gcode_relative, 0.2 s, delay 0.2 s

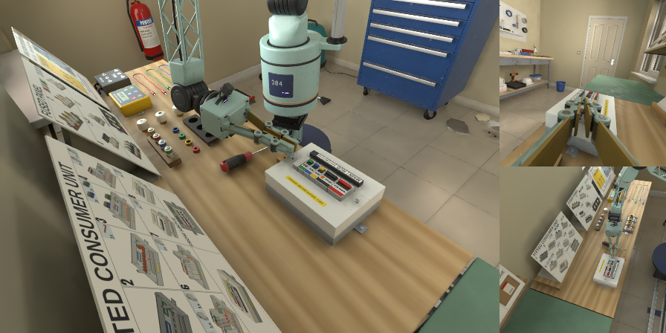R 775 275 107, 19 97 -16, 98 -19 0, 7. Base. Camera 1275 465 534, -63 -39 -67, -44 89 -10

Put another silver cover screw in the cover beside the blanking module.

G91 G1 X0.0 Y0.0 Z-4.2 A0.0 B0.0 C0.0 S0.0
